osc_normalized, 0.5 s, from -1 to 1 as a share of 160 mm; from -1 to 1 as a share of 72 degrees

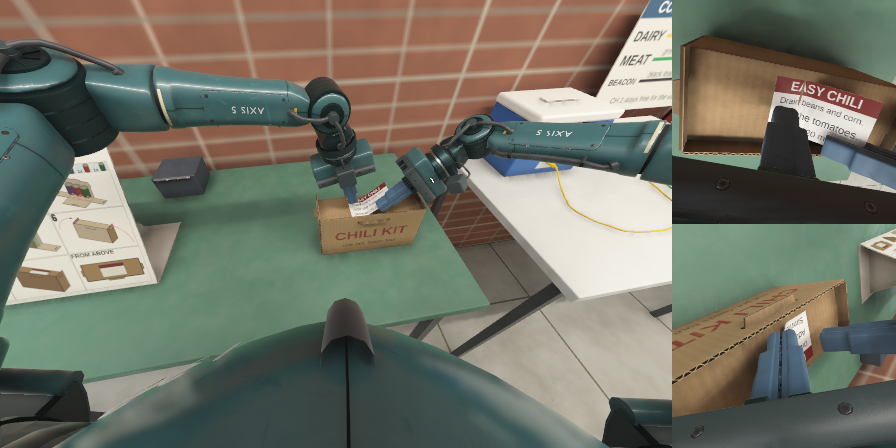R 480 -87 941, -18 73 -66, -13 65 75, 0. L 492 -19 949, 13 -24 -96, 18 -95 26, 0. Base. Head 2 48. Camera 108 3 1286, 67 2 -74, 3 -100 0

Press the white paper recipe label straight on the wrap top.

[0.000, 0.007, 0.037, 0.090, 0.020, -0.002, 0.99, -0.012, 0.056, 0.066, 0.000, 0.000, 0.000, 0.99, 0.000, 0.000, 0.000, 0.000, 0.000]
